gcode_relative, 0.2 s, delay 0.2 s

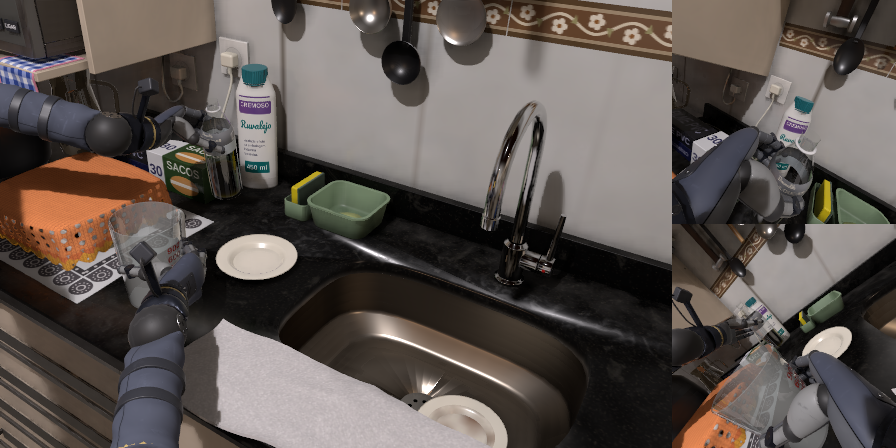R 345 359 84, -52 83 -21, 85 53 0, 93, tips 15 -7 124, 21 103 125, 4 100 126, -12 97 122, -28 97 106. L 461 609 185, 87 9 -49, 0 -98 -19, 56, tips 15 -8 124, 21 -79 125, 3 -79 126, -13 -76 121, -27 -75 109. Camera 445 -491 635, 20 84 -51, 98 -21 3

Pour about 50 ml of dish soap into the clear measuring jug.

T1 G91 G1 X0.0 Y0.0 Z0.0 A0.0 B0.0 C0.0 S78.4
T2 G91 G1 X-15.8 Y-26.9 Z4.2 A7.0 B-0.8 C-4.3 S40.8
